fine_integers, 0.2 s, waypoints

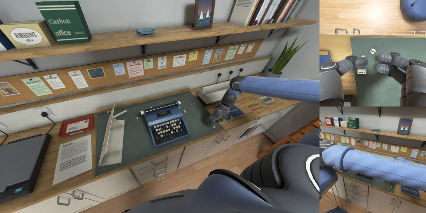R 488 -638 71, 0 0 -100, 4 100 0, 19, tips 0 -22 158, 15 20 160, -15 20 160. Base. Head -20 45. Camera 130 -38 799, 66 -24 -71, -34 -94 -1
48792,-63753,7143,656,31400,76,1937,0,-2170,15844,1517,2023,16045,-1517,2011,15971,0,0,0,-3482,7846

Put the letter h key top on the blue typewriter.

48736,-63835,6902,1067,31391,79,1960,0,-2187,15847,1517,2018,16073,-1517,2021,15963,-2,0,-3,-3467,7843
